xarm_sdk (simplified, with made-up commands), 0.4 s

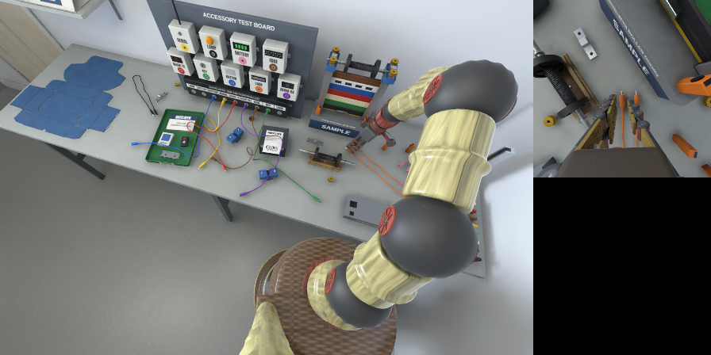R 619 -166 56, 14 14 -98, 70 -72 -1, 22. Base. Camera 40 192 909, 43 2 -90, 5 -100 0
arm.set_servo_cartesian([619.0, -165.7, 56.1, -179.6, -11.2, 44.2])
arm.set_gripper_position(140)
base.move(0.0, 0.0, 0.0)

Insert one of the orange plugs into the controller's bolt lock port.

arm.set_servo_cartesian([614.9, -171.0, 21.6, -179.9, -11.4, 44.1])
base.move(0.0, -0.2, 0.0)
